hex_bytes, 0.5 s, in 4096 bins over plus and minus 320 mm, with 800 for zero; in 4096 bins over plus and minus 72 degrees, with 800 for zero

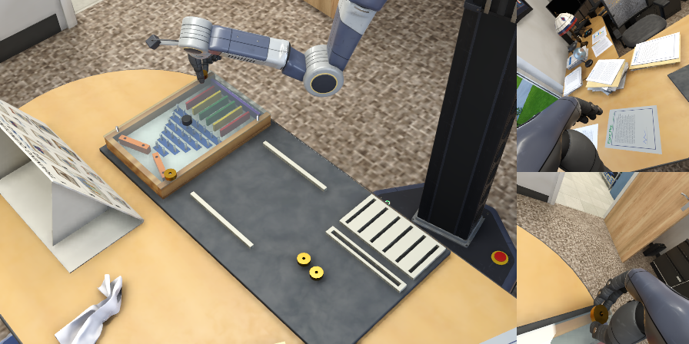R -186 1120 1296, 0 100 0, 2 0 100, 21, tips 14 29 124, 24 63 125, 7 65 126, -10 42 56, -22 42 51. L 496 776 638, 0 100 0, 58 0 82, 96, tips 15 12 123, 21 -106 124, 4 -106 125, -13 -107 122, -28 -104 102. Base. Camera 1189, -3 76 65, 100 4 0

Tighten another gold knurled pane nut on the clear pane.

7FD8047FD8037FD41AA398007CB8047FF83F8038018328058017F681A8037F88157FD802800800800800000800800800800800800800800800800800800800800800800800800
